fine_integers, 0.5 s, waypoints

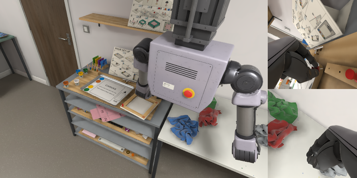R 377 -329 246, -9 -1 -100, 100 0 -9, 0, tips 15 43 122, 21 53 126, 5 49 125, -12 42 60, -27 39 54. L 449 487 67, -15 53 -83, -56 -74 -37, 0, tips 15 -37 124, 21 -54 126, 5 -44 67, -12 -42 59, -27 -39 54. Base. Camera -650 -140 1019, 67 41 -61, 54 -84 2
37702,-32884,24579,-21820,-21728,1080,0,1538,4259,12248,2089,5272,12596,500,4863,12491,-1156,4158,6049,-2738,3874,5449,44943,48678,6729,-25100,7180,4110,0,1493,-3681,12437,2103,-5422,12594,500,-4382,6670,-1160,-4182,5934,-2734,-3850,5380,0,0,0

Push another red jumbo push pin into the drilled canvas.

37714,-32892,24583,-21820,-21728,1082,0,1514,4246,12229,2091,5001,12510,500,4852,12482,-1166,4150,5999,-2761,3862,5432,45912,49949,6485,-22636,10416,6533,0,1794,-4281,12337,2003,-4817,12382,500,-4380,6722,-1139,-4109,6005,-2714,-3878,5453,-6,11,-1
